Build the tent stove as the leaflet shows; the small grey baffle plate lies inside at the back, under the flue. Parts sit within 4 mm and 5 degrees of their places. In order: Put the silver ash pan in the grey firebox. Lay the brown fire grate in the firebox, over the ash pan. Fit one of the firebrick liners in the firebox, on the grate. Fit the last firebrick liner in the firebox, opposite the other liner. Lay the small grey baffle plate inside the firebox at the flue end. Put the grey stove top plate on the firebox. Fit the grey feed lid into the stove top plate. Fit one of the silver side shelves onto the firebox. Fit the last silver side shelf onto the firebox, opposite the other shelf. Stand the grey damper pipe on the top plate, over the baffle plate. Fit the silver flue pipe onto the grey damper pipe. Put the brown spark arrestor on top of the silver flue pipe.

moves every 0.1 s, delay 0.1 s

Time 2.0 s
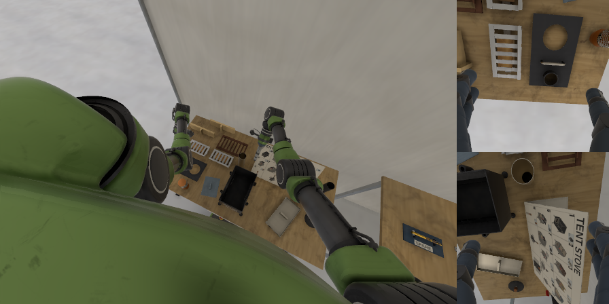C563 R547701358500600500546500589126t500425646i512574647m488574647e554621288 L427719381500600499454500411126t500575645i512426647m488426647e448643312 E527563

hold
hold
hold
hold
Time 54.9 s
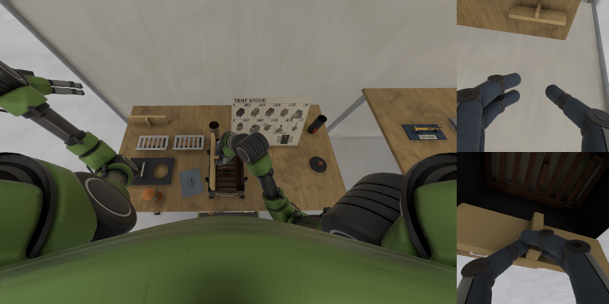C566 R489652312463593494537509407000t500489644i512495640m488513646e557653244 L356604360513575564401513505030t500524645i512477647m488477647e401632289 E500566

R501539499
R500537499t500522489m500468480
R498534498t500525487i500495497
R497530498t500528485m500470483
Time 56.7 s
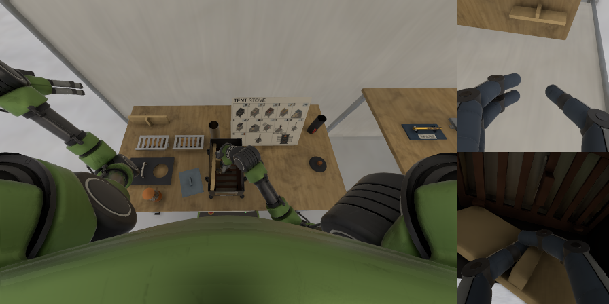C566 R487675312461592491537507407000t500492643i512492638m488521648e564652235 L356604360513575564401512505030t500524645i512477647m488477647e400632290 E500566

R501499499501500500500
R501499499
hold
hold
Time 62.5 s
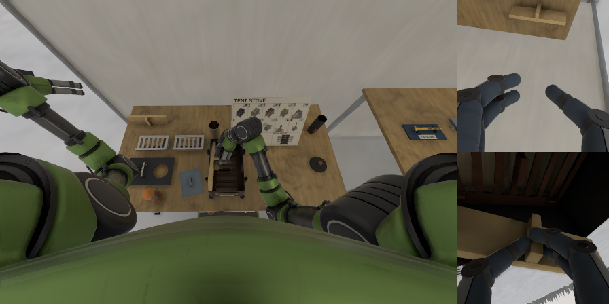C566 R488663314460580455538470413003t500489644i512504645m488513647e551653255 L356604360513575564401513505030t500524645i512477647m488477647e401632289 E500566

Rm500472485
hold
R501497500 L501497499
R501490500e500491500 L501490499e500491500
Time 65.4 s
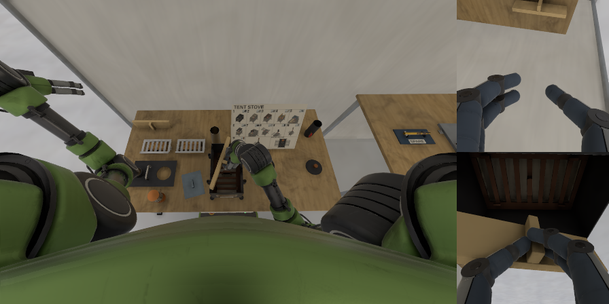C566 R497660310463593499510503401001t500490644i512502644m488514647e565652233 L356604360513575564401513505030t500524645i512477647m488477647e401632290 E500566

hold
hold
Ri500490495m500468481
R501499499499500500500
R501500499497500499500
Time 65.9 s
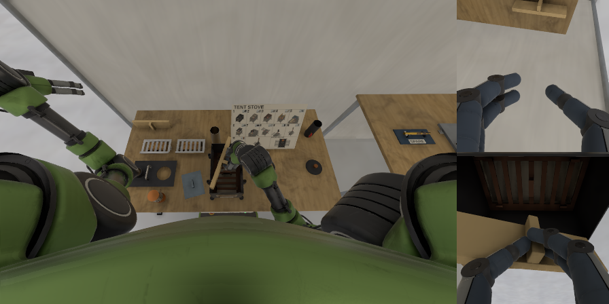C566 R498660310464593500510504401001t500490644i512502644m488514647e566652232 L356605360513575564401513505030t500524645i512477647m488477647e401632290 E500566

R500501500494499497500
R500501500493499496500
R500503500494499496500
R500509499
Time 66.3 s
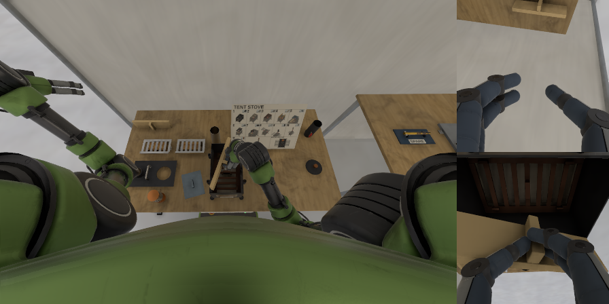C566 R497661310466594495510499401001t500490644i512502644m488514647e563652236 L356605360513575564401513505030t500524645i512477647m488477647e400632290 E500566

R500516499498499499500
R497521500499496500500
R494523501500492500500t500524487i500491496m500467480
R489525503500488500500
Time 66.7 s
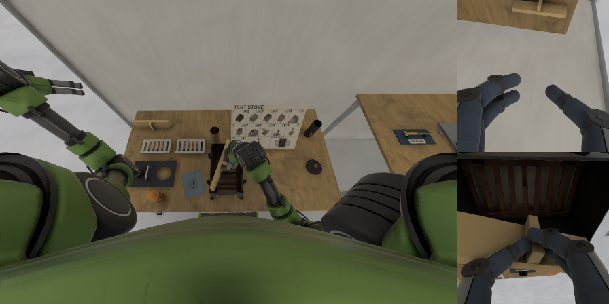C566 R497666310469595491513495401001t500490644i512502644m488514647e562653236 L356604360513575564401513505030t500524645i512477647m488477647e401632290 E500566

R486526504500485500500
R484526504500483501500
R484524504501483501500
R487520503501486501500
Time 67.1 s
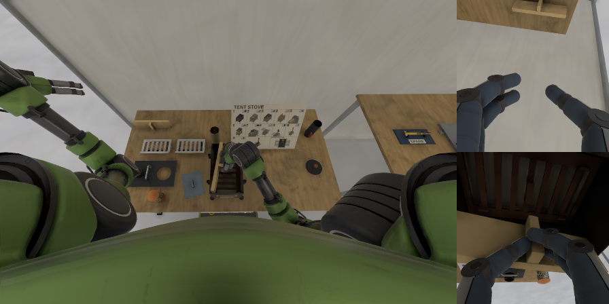C566 R493674311471595486527494404001t500490644i512502644m488514647e562653237 L356605360513575564401513505030t500524645i512477647m488477647e401632289 E500566

R491514502501490501500
R495508500
hold
R500500499500499500500
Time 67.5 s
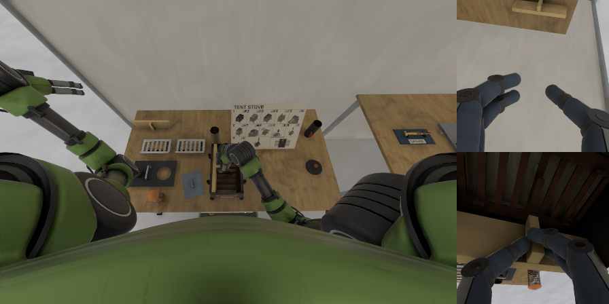C566 R489680312472595483540495409001t500490644i512502645m488514647e560653239 L356605360513575564401513505030t500524645i512477647m488477647e401632289 E500566

hold
Ri500492497m500467479
hold
R499504500
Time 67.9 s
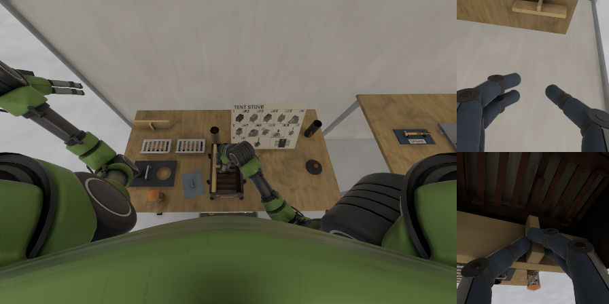C566 R489681312473595482541495409001t500490644i512502645m488513647e560653239 L356605360513575564401513505030t500524645i512477647m488477647e401632289 E500566

R497510500
R496516500
R496518499
R498517499501500500500
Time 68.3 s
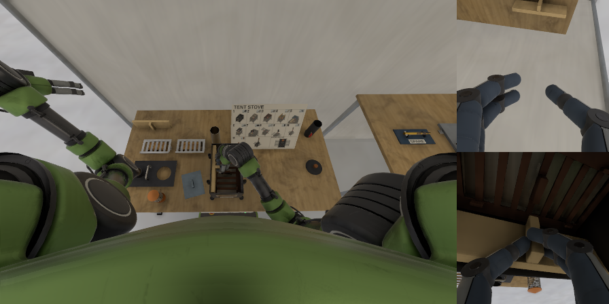C566 R488683312473595482541495409001t500490644i512502645m488513647e560653239 L356605360513575564401513505030t500524645i512477647m488477647e401632289 E500566

R499516499
R500514499
R500513499
R500509499
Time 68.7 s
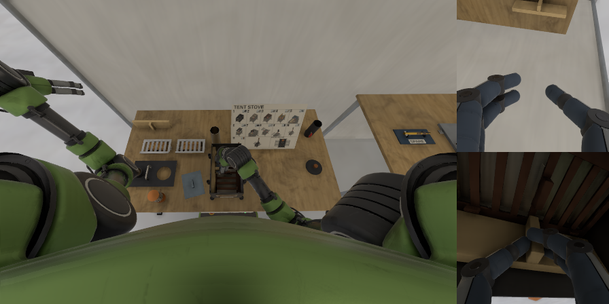C566 R487690312473595483541495409001t500490644i512502645m488513647e561653239 L356605360513575564401513505030t500524645i512477647m488477647e401632289 E500566

R501505499i500493496m500466478
R501501499
hold
Ri500494498
hold
Rt500515493i500496499m500478489
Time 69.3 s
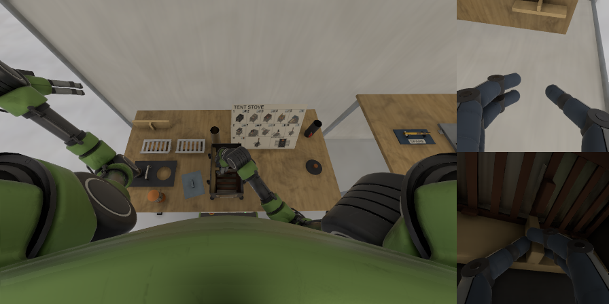C566 R487692312473595483541496409000t500490644i512501645m488513647e561653238 L356605360513575564401513505030t500524645i512477647m488477647e401632290 E500566

R501499499t500503499i500499500m500496499
R501498499t500499500i500501500m500501500
Rt500498500i500503500m500502500
R502494499t500497500i500504500m500503500
R507485499t500493500i500511500m500505499
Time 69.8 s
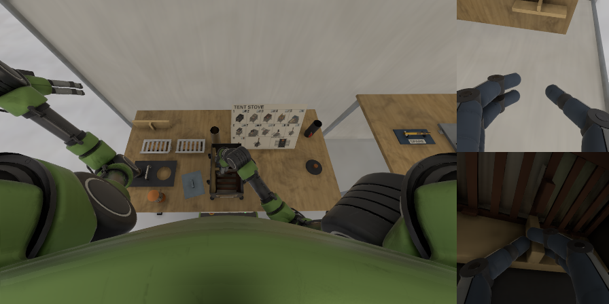C566 R487691312473595483541495409005t500488644i512502645m488516648e561653238 L356605360513575564401513505030t500524645i512477647m488477647e401632289 E500566

R512471499t500488501i500516501m500508499
R517455500t500492501i500515501m500504499
R518446500
R516448500i500505501
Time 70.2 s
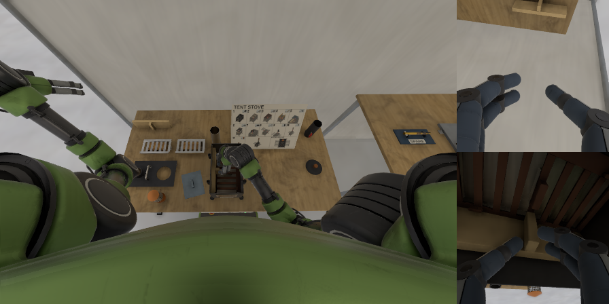C566 R489686312473595483541496409022t500479645i512514645m488522647e561653238 L356605360513575564401513505030t500524645i512477647m488477647e401632290 E500566

R512459499i500503501
R507475499
hold
hold
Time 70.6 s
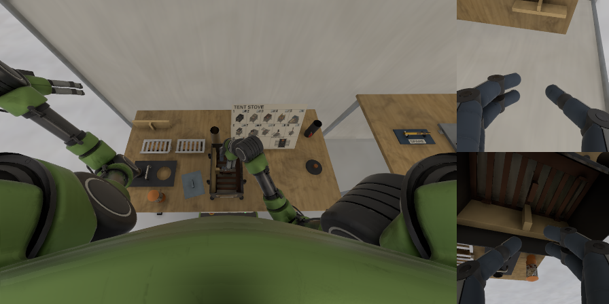C566 R494669312473595483541496409028t500477645i512521647m488522646e559653240 L356605360513575564401513505030t500524645i512477647m488477647e401632289 E500566

hold
hold
R514496504498506500500 L503511505498501499500t500501500i500499500m500499500
R530492509496513500500 L505526513496503499500
R553487517494524500500 L508549525493505498500
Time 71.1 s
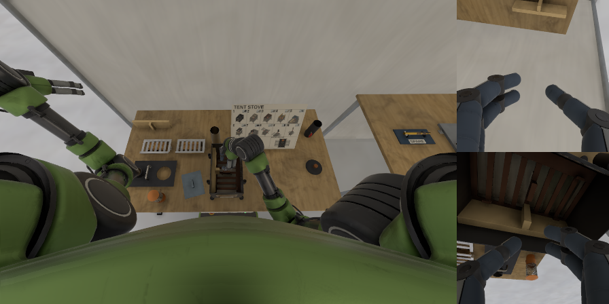C566 R495668313473595483540495409028t500477645i512522647m488522646e558653241 L356605360513576564401513505030t500524645i512477647m488477647e401632290 E500566

R570485522492533499500 L511566533491506498500
R582485525491540499500 L513580539490507498500
R588485525491544500500 L514586541489508499500
R590486525492545501500 L515589542490509500500
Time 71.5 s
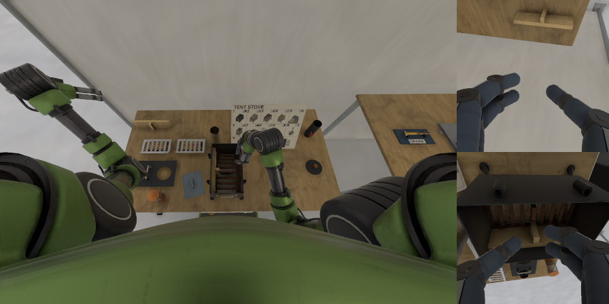C566 R514663319467593485508487401028t500477645i512522647m488522646e557653240 L359625370519581556402516511032t500525645i512476647m488476647e407635290 E500566

R591486524494545502500 L515589541490509502500
R592487523495546502500 L515590539491509503500
R593487522496546503500 L515591537492508504500
R595487522497546504500 L514593533494508504500
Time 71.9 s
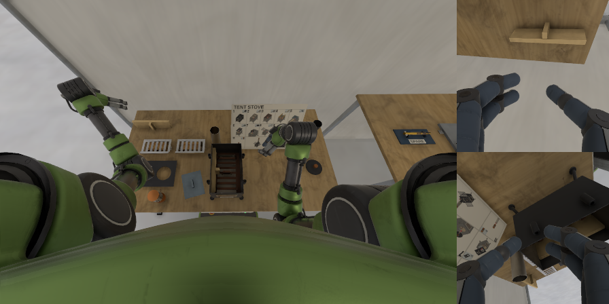C566 R540659327460591494465479409028t500477645i512522647m488522646e554653244 L363651382524586544403518518032t500525645i512476647m488476647e413637291 E500566

R597486522499545504500 L512593529495507504500
R598485521500544505500 L509588520497505503500
R598484520502542505500 L505578513
R598484519503541506500 L503561505500501501500
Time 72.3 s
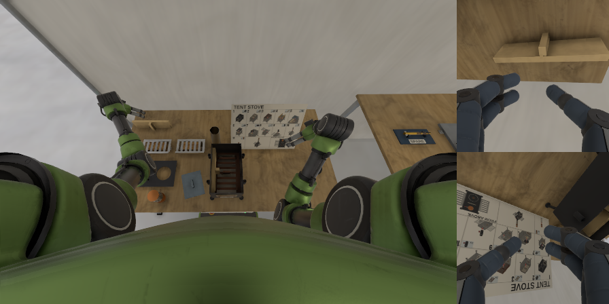C566 R575654336457589516422473444028t500477645i512522647m488522646e558653255 L367686394525591534405516526032t500525645i512476647m488476647e415635296 E500566

R598483518504539506500 L501542501
R596483516505536506500 L501523499
R590483515505533505500
R574486512505526504500 L500502499
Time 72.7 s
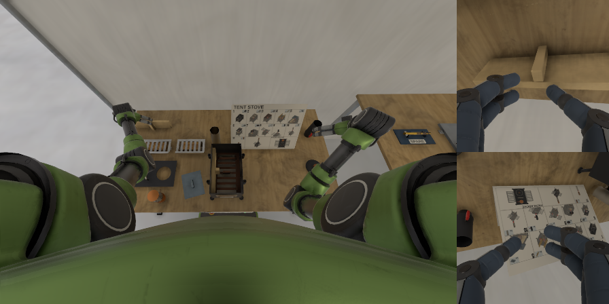C566 R603650342461585536408468477028t500477645i512522647m488522646e570650266 L368703395525591534405516527032t500525645i512476647m488476647e414633298 E500566

R555489509504519503500
R532494505502511502500
hold
hold
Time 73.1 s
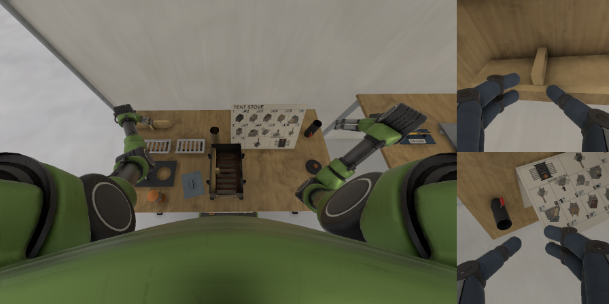C566 R628645347469581551407463503028t500477645i512522647m488522646e580646272 L368705395524591534405515527032t500525645i512476647m488476647e413633298 E500566

hold
hold
R500499499
hold
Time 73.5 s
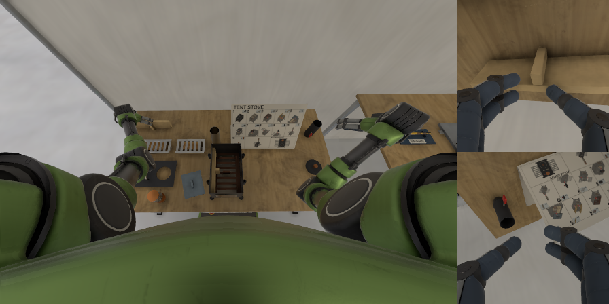C566 R629645347470581551407463505028t500477645i512522647m488522646e580646272 L368705395524591534405515527032t500525645i512476647m488476647e414633298 E500566

R499499499 L499499500
hold
R499499499
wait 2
L500507499
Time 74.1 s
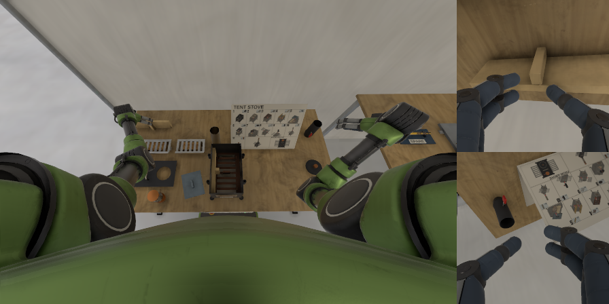C566 R629645347470581551407463505028t500477645i512522647m488522646e580646272 L368705395524591534405515527032t500525645i512476647m488476647e413632299 E500566

L500516498
L500524498
L499524498499500501500
L501522497
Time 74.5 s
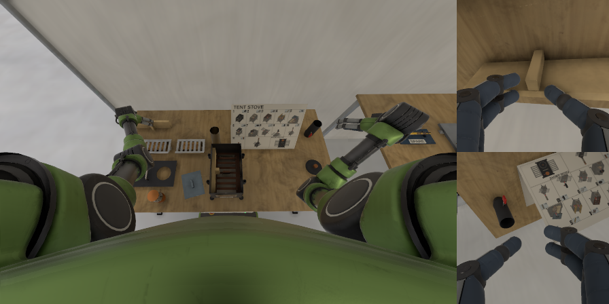C566 R629645347470581551407463505028t500477645i512522647m488522646e580646272 L366708396523591535405514527028t500521644i512476647m488476647e412631300 E500566

Lt500504502
hold
hold
L501498498
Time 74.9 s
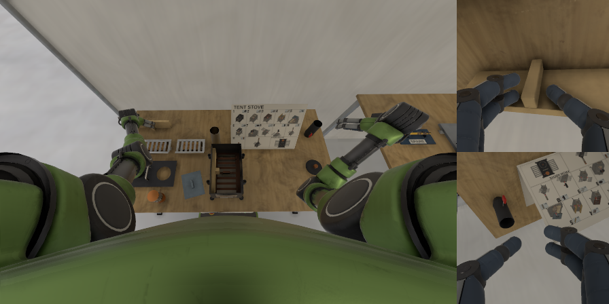C566 R629645347470581551407463505028t500477645i512522647m488522646e580646272 L367714395523592533405515527032t500525646i512476647m488476647e412629301 E500566

hold
hold
hold
Lt500497500i500504500m500504500
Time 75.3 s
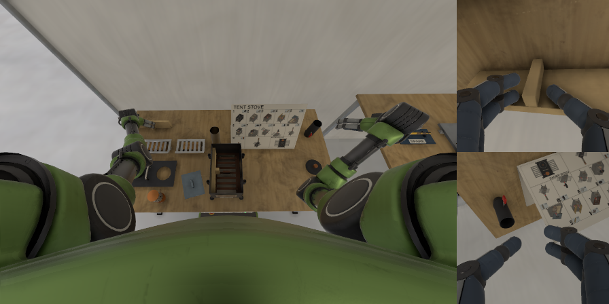C566 R629645347470581551407463505028t500477645i512522647m488522646e580646272 L367713395523591533405515527032t500525646i512476647m488476647e412629302 E500566

Lt500494500i500506500m500506500
Li500506500m500506500
Lt500494500i500506500m500506500
Lt500494500i500506500m500506500
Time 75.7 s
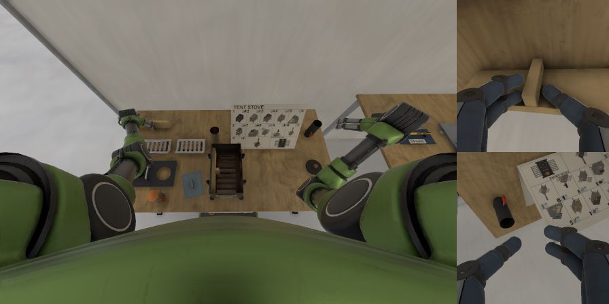C566 R629645347470581551407463505028t500477645i512522647m488522646e580646272 L367713395523591533405515527021t500520646i512482647m488482647e412629302 E500566

Lt500494500i500506500m500506500
Lt500494500i500506500m500506500
Lt500494499i500501499m500501499
Lt500490495i500508496m500509496
Lt500480489i500517492m500518492
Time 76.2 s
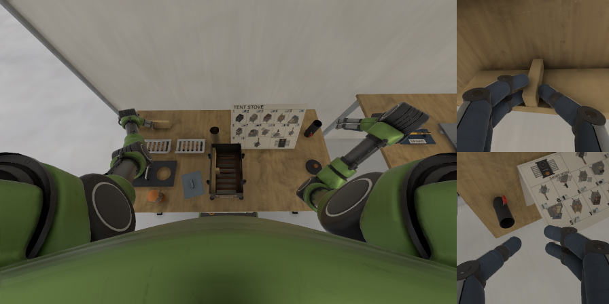C566 R629645347470581551407463505028t500477645i512522647m488522646e580646272 L367713395523591533405515527011t500514646i512487648m488486648e412629302 E500566

Lt500471482i500524488m500527487
L500493499
L500486499t500477487i500520491m500523489
L500477499t500482490i500516493m500519491
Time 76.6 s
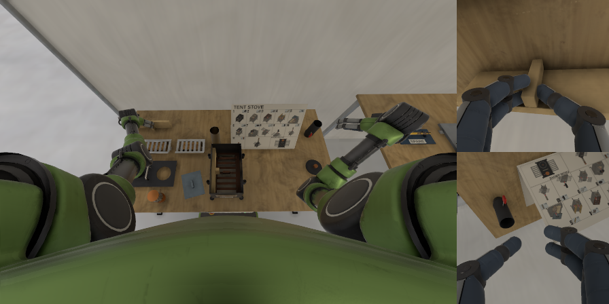C566 R629645347470581551407463505028t500477645i512522647m488522646e580646272 L368713395524591533405515527007t500511644i512488646m488487647e412629302 E500566

L500472499501500500500t500482491m500520491
L500476499t500481490i500518492m500522490
L500485498t500478488i500520491m500524488
Lt500475486i500522489m500526486
